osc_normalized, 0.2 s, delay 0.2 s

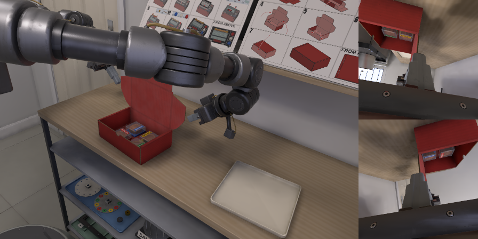R 550 -419 959, 0 77 -64, -100 1 0, 0. L 552 -31 960, -1 -77 -64, 100 -1 0, 0. Base. Camera -77 -866 1417, 67 53 -52, 65 -75 7

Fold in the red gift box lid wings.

[0.003, 0.044, -0.002, 0.000, 0.000, 0.000, 0.99, 0.002, -0.033, -0.001, 0.000, 0.000, 0.000, 1.00, 0.000, 0.000, 0.000]
